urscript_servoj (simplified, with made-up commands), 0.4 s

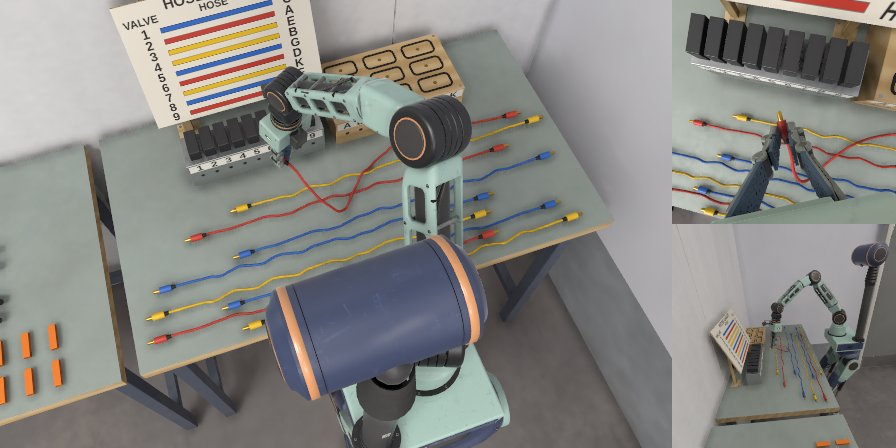R joints 20 33 43 99 -26 47 5, 563 125 152, 17 10 -98, 45 -90 -1, 14. Torso joints 381. Base. Camera -208 216 1295, 44 -12 -89, -32 -95 -3
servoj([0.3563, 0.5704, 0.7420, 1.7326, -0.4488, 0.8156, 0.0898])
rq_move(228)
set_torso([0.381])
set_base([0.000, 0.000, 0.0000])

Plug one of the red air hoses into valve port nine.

servoj([0.3080, 0.6084, 0.5204, 1.7994, -0.4865, 0.6590, 0.4133])
rq_move(255)
set_base([0.000, 0.000, -0.0001])
